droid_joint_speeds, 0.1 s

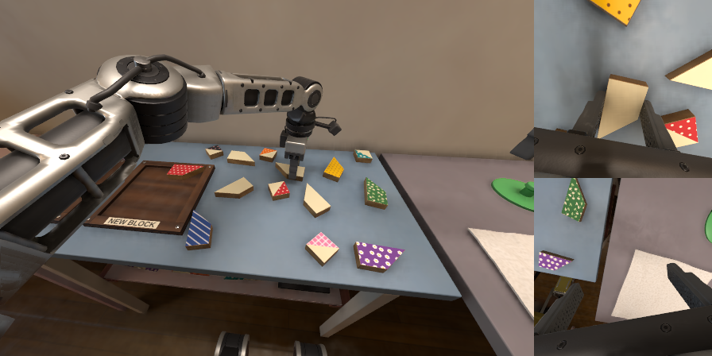R joints 125 68 -96 95 106 -115 4, 390 -380 223, 0 0 -100, 44 -90 0, 110. L joints 100 -4 -111 51 112 -80 -49, 534 -32 23, 0 0 -100, -98 18 0, 45. Torso joints 329. Base. Head 6 42. Camera 123 8 358, 73 7 -67, 10 -100 0

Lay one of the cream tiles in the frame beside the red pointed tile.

[0.00, 0.00, 0.00, 0.00, 0.00, 0.00, 0.01, 0.00, 0.01, 0.03, 0.01, 0.04, -0.01, 0.02, 0.02, 0.91, 0.000, 0.000, 0.000, 0.00, 0.00, 0.00]
